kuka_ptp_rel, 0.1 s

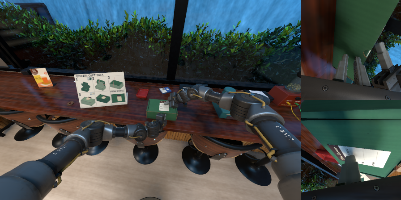R joints 81 24 -99 64 -33 6 42, 742 -124 102, 43 52 -73, -89 13 -43, 0. L joints 60 6 -101 81 14 -48 -7, 636 -108 62, 80 -45 -40, 42 -5 91, 14. Torso joints 916. Base. Head 0 40. Camera 135 0 652, 77 0 -64, 0 -100 0

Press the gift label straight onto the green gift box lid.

R: PTP_REL {A1 -0.17, A2 0.91, A3 0.30, A4 2.27, A5 -0.05, A6 -1.35, A7 0.47}
R: GRIP(0.1)
